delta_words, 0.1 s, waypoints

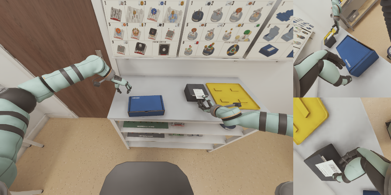R 346 473 386, -18 0 98, 0 100 0, 30, tips 13 18 105, 17 60 105, 3 60 106. L -136 425 406, 1 100 1, -100 1 -5, 30, tips 13 -18 104, 17 -61 105, 4 -61 105. Base. Head 0 45. Camera 549, 0 76 65, 100 0 0

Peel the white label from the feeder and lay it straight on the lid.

R right 1 away 12 tipaway 0 open 1t500500500i501500500m500500500 L right 1 tipaway 0 open 1t500500500i500500500m500500500 B500500500 E501500
